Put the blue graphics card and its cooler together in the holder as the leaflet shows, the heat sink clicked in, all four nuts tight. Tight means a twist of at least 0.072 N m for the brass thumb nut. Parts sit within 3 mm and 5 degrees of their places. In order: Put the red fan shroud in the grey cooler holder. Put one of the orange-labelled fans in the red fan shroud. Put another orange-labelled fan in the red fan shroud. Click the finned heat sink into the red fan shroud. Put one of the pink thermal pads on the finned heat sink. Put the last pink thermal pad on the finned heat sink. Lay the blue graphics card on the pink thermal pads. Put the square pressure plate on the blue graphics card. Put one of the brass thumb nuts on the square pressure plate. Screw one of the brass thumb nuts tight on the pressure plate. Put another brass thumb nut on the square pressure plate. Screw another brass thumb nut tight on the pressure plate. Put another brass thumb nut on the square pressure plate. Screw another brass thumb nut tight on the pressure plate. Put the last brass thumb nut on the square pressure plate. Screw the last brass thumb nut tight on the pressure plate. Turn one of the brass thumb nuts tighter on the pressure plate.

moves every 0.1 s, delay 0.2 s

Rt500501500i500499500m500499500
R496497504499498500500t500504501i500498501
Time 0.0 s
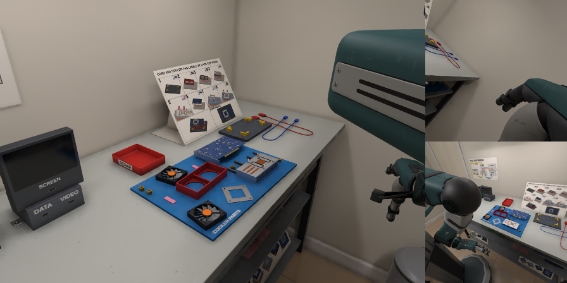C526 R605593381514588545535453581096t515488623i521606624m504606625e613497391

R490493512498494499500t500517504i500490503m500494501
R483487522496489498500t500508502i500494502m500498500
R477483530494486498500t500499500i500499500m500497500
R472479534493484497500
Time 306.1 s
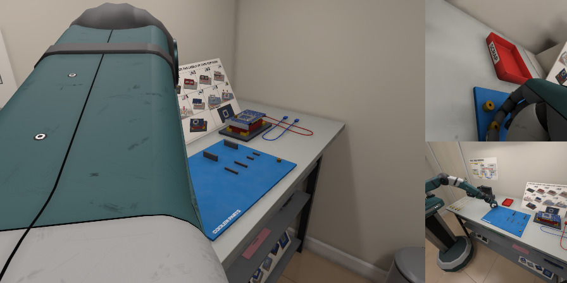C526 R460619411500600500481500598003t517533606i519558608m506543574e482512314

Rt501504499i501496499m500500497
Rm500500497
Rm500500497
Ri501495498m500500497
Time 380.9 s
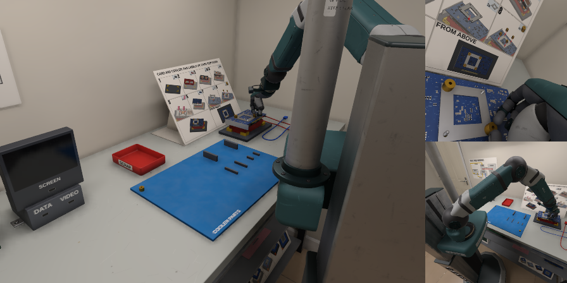C526 R549603530500600500479500598001t515535606i519558608m507543573e572494437

Rt504498499i499504500
Rt503497500i499505500
hold
Rt500498500i500502500
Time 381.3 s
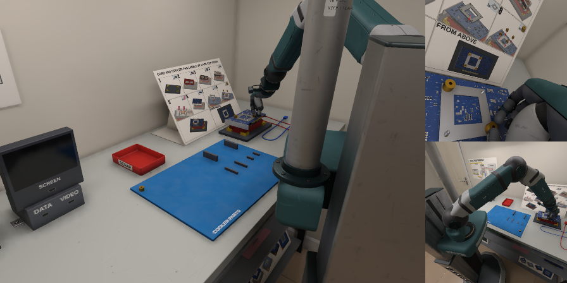C526 R548603530500600500479500598003t518534605i518560607m507543573e572494437

hold
R501500500t499500500i501500500
Ri500501500
R501500500t499499501m500500501
hold
R500498500t499495501i499504500
R500488500
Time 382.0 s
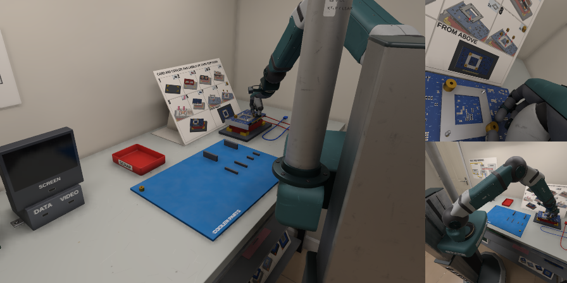C526 R548603530500600500479500598008t518531606i518563608m507543574e572494437

R500478499
R502474492t500499500
R503477483
R506487468
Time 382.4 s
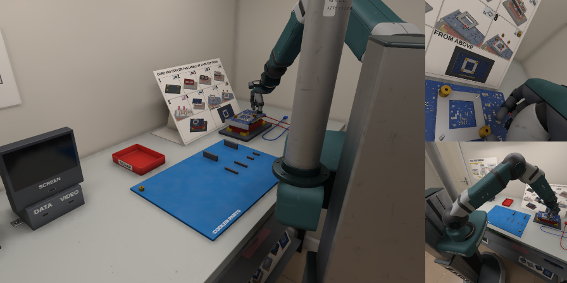C526 R548598530500600500479500598014t517527607i517567608m507543574e573491436

R508496457
R509501450
R508502449499499500500
R509502448
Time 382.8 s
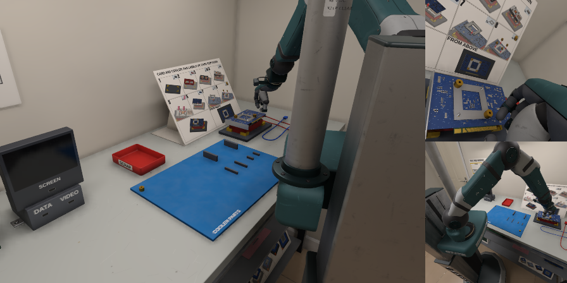C526 R551593516500600501479499598014t517527607i517567608m507543574e574480428

R509502448
R510502448500499500500
R510502448
R510502448
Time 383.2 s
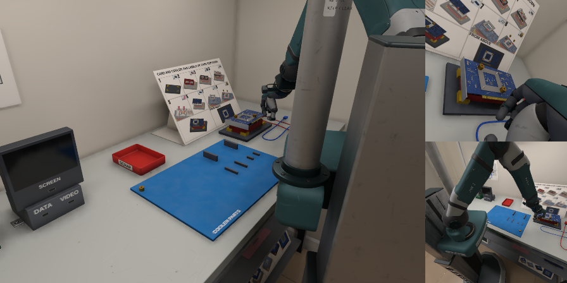C526 R555594494500600501478499598014t517527607i517567608m507543574e576470419

R509502449
R509502452499499499500
R508502456
R506502465
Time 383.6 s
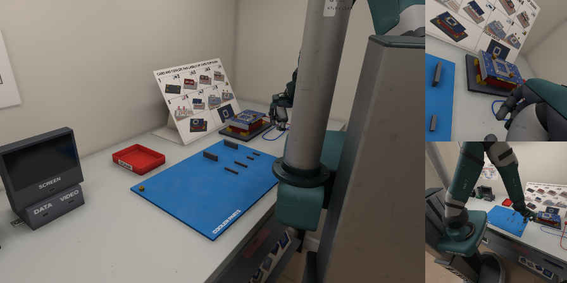C526 R559594472500600501477499597014t517527607i517567608m507543574e577463410

R504501474499500500500
R502501486
hold
hold
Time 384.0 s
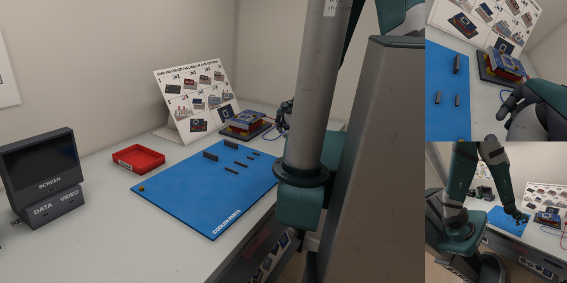C526 R561595459500600501476500597014t517527607i517567608m507543574e578459404

hold
R499512501
R498525501500499500500
R498536502
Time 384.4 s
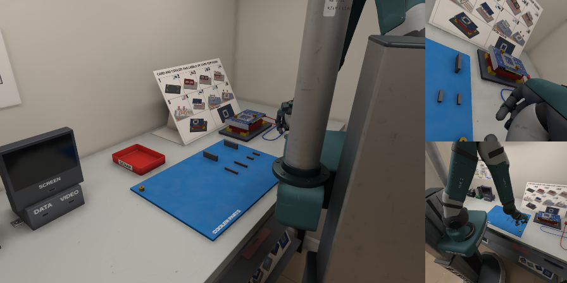C526 R561595459500600500476500597014t517527607i517567608m507543574e578459404

R498538502
R499533500
R499526500
R500521499
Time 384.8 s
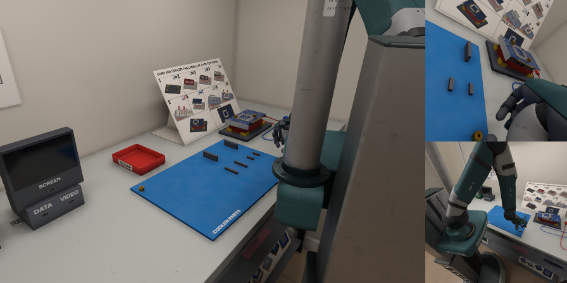C526 R561610459500600500475500597014t517527607i517567608m507543574e575469417

R500518499
R500511500
hold
hold
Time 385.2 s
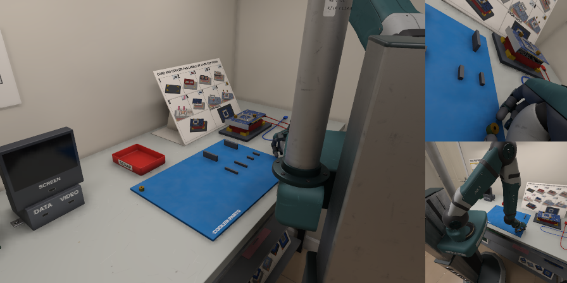C526 R560618459500600500475500597014t517527607i517567608m507543574e573477425

hold
Rt500505500i500495500
hold
hold
Rt500502500i500495500
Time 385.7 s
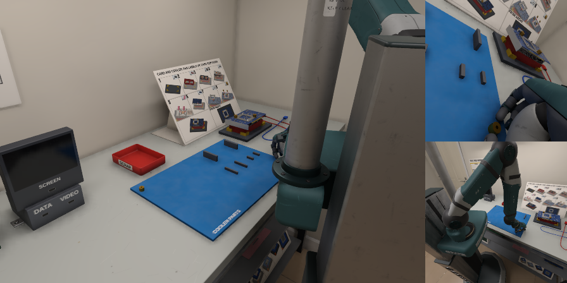C526 R560619459500600500475500597011t517529607i517565608m507543574e572478426

Ri500495500
Rt500498500i501495500
Rt500496500i501495500
Ri501495500
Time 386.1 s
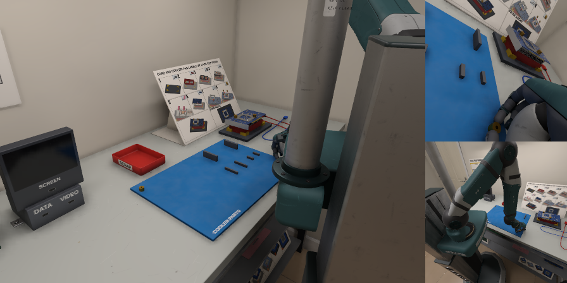C526 R560619459500600500475500597005t517532607i518560608m507543574e572478426

Ri500495500
Ri500495500
Rt500503499i500499499m500500499
Rt501506498i501498497m500500497
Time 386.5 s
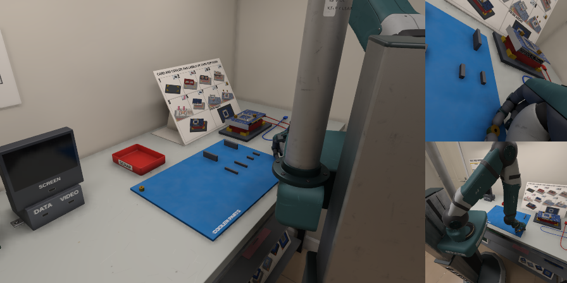C526 R560619459500600500475500597006t517528607i519554608m507543574e572478426

hold
Rt501505499i501495498m500500497
Rt500503499m500500497
Rm500500497
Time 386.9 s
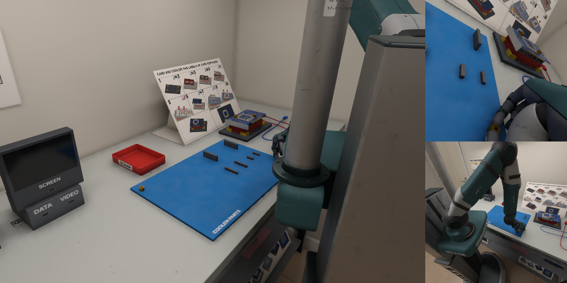C526 R560619459500600500475500597003t518532606i519556608m507543572e572478426

Rm500500497
R500494500
R500482500m500500497
R500470500
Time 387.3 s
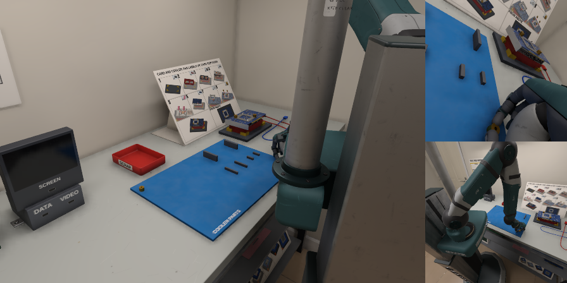C526 R560618459500600500475500597002t518532607i519556609m507544568e572478426

R500464500m500500497
R500463501
R500462502
R498466509m500501498
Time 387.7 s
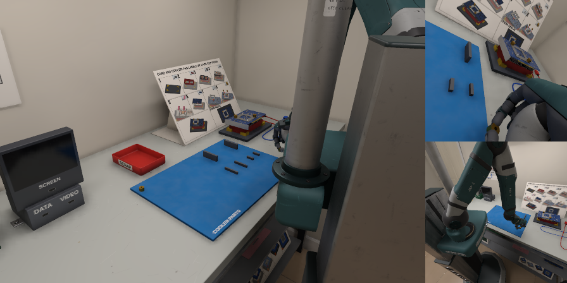C526 R560606459500600500475500597002t518532607i519556609m507544565e575469417

R494474521499499500500
R489485535
R485495547
R484500553
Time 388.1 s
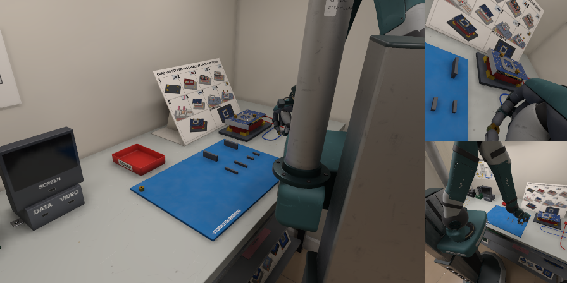C526 R559593465501600500475500597003t518532607i519556609m507544563e578460405

R484501555
R484502555501499500500
R483502555
R483502555
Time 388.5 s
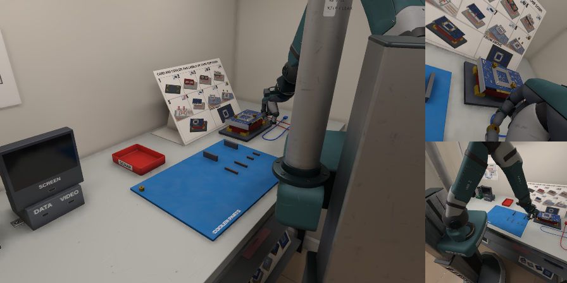C526 R552593487500600499474501597003t518532607i519556609m507545563e575465413

R484502555
R484502555
R483502555
R483502553
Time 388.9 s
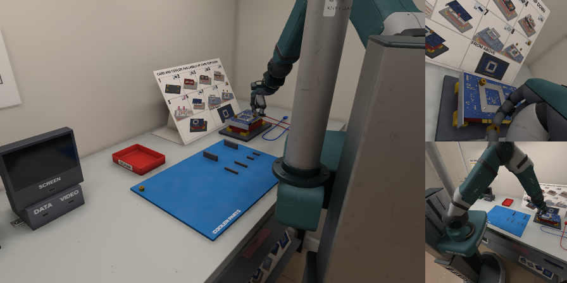C526 R545594510501600499474501596003t518532607i519556609m507545563e572476424

R484502551
R487501544
R490501534501500500500
R493501522
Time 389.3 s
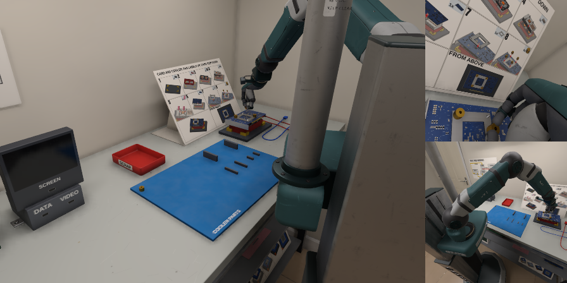C526 R538595531500600499473501596003t518532607i519556609m507545563e569490434

R497500510
hold
hold
R500500499501500500500
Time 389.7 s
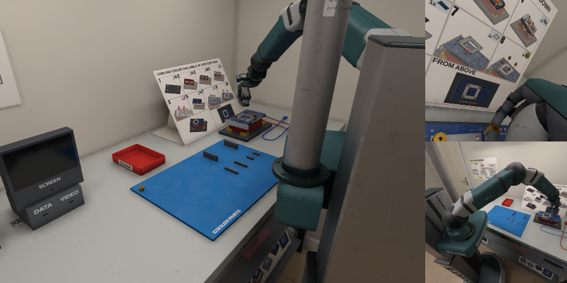C526 R536595539500600499473501596003t518532607i519556609m507545563e567499439

hold
R500500500
R500503501t499502498i501494496
R501509501
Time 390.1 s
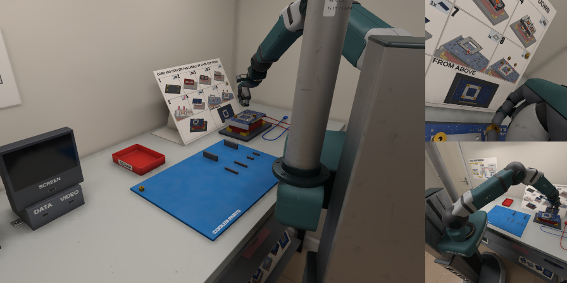C526 R536595539500600500473500596003t518532607i519556609m507545563e567499438

R501513501
R500514500
R500510500
hold
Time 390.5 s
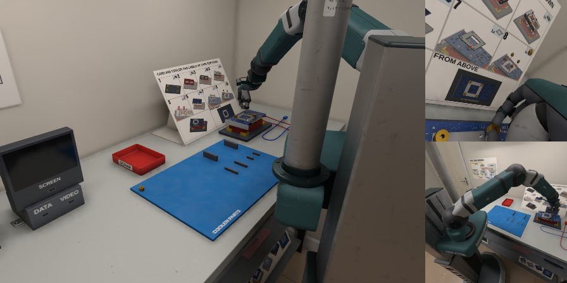C526 R536599539500600500473500596003t517532607i519556609m507545563e567501439

hold
hold
R500502499
R501503499500501501500
R501504499
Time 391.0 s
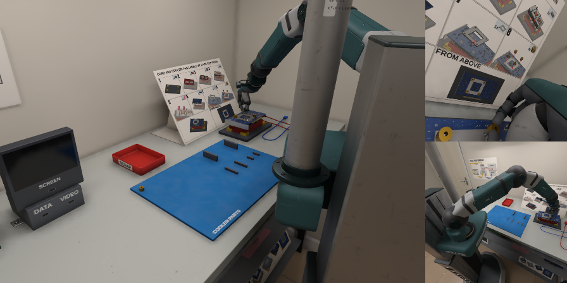C526 R536601539500600500473500596003t517532607i519556609m507545563e567502440

R500504500
R500505500
R500504500
hold
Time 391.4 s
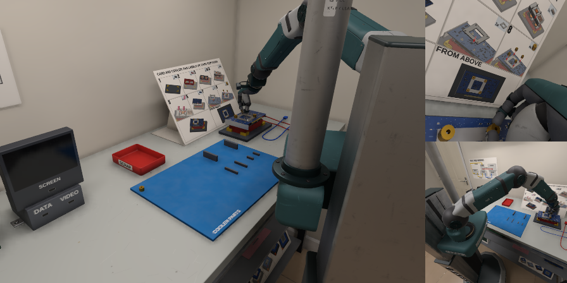C526 R536602539499600500474500597003t517532607i519556609m507545563e567503440

R500501499
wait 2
Rt501505498i501496498m500500501
Rt500500499i500502499m500500502
Rt500498500i500505500m500500503
Rt498497500i502504500
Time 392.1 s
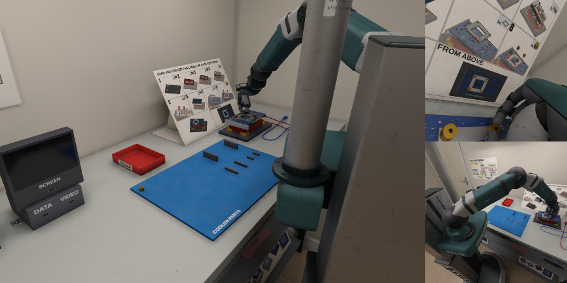C526 R536603539499600500474500597003t517532607i519556608m507545563e567504441

Rt495499500i506501500m500500502
Rt492501500i508498500m500500502
Rt492502500i507497500
Rt496503500i503496500m500500502
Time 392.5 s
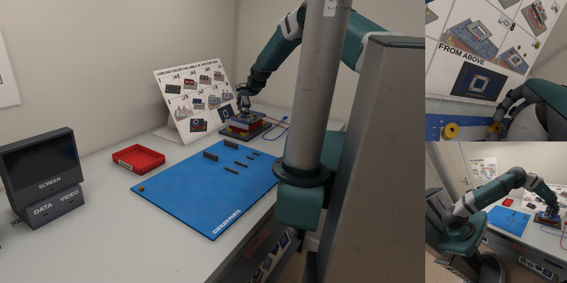C526 R536604539500600500474500597007t516530607i521560608m507544566e567504441

Rt500505499i498494499
Rt504507499i496492498
Rt506506499i496493498
Rm500500501
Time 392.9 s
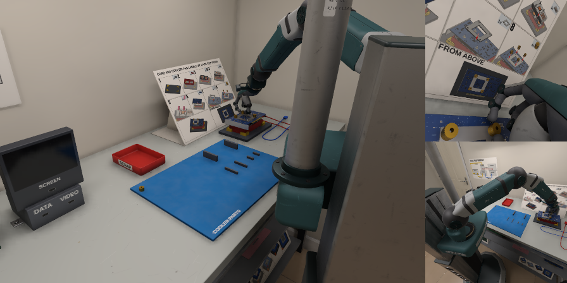C526 R536604539500600500474500597002t509533607i527556608m507544568e567504441

Rt505504498
Rt505504498i496496497
Rt505504497
Rt506504497i496496497
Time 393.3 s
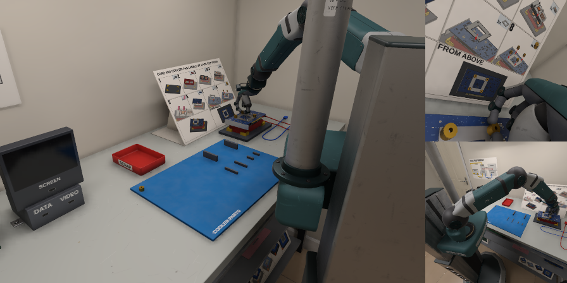C526 R536603539499600500474500597000t511534608i526553609m507544569e567504441

R500500500t506504497i496496497
Rt506505497
hold
Rt502499499i499499499
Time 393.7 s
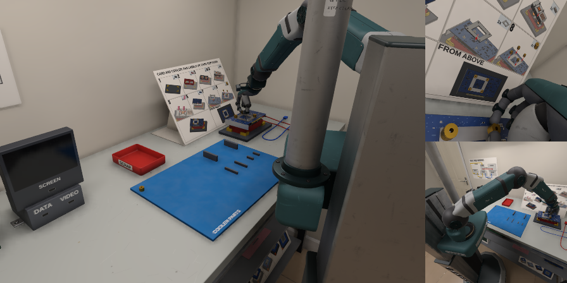C526 R536604539499600500474500597002t515534607i522556609m507544569e567504440

Rt501498499i499502499
Rt501497499i499504499
Rt500498500i501503500
Rt496499500i504502500
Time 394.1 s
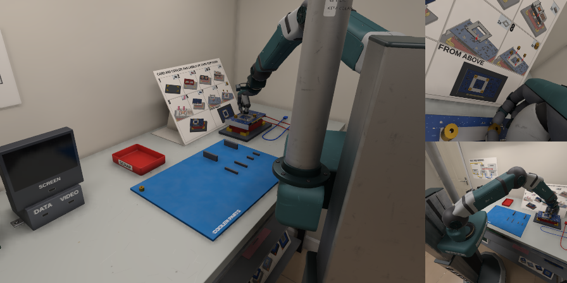C526 R536604539499600500474500597004t518532607i519557609m507544569e567504440

R502500500t492501500i507499500
Rt490502500i508497500
Rt493502500i505496500
Rt498504500i501495499
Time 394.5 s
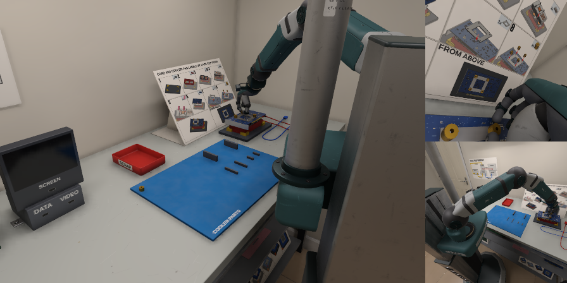C526 R536604539500600500474500597007t515530607i522560609m507544569e567504440

Rt503506499i497493498
Rt505508498i496492497
Rt505505499i497495498
R500500500
